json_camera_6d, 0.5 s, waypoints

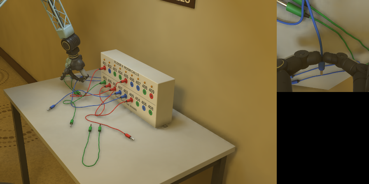R -373 -74 2069, 4 75 66, -88 -28 38, 1, tips 0 -15 157, 30 109 170, 0 9 160, -30 111 168. Base. Camera 888, 3 -90 -43
{"arm": {"position": [-0.373, -0.074, 2.069], "rotation": [-0.465, 0.596, -0.655, -0.884, -0.278, 0.375], "gripper": 0.001, "thumb": [0.000, -0.015, 0.157], "index": [0.030, 0.109, 0.170], "middle": [0.000, 0.009, 0.160], "ring": [-0.030, 0.111, 0.168]}, "base": [0.000, 0.000, 0.000]}

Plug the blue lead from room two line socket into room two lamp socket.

{"arm": {"position": [-0.372, -0.084, 2.062], "rotation": [-0.464, 0.597, -0.654, -0.885, -0.281, 0.372], "gripper": 0.000, "thumb": [0.000, -0.011, 0.155], "index": [0.030, 0.112, 0.168], "middle": [0.000, 0.003, 0.156], "ring": [-0.030, 0.115, 0.166]}, "base": [0.000, 0.000, 0.000]}
